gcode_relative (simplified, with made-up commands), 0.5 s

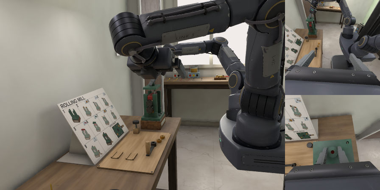R 560 -323 264, 51 -1 -86, -1 -100 1, 32. L 358 349 389, -15 -87 -47, -99 16 2, 110. Base. Camera 232 996 459, 28 -94 -19, -96 -27 -5

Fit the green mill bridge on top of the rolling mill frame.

T1 G91 G1 X0.5 Y-0.1 Z-11.9 A0.0 B0.0 C0.0 S21.8
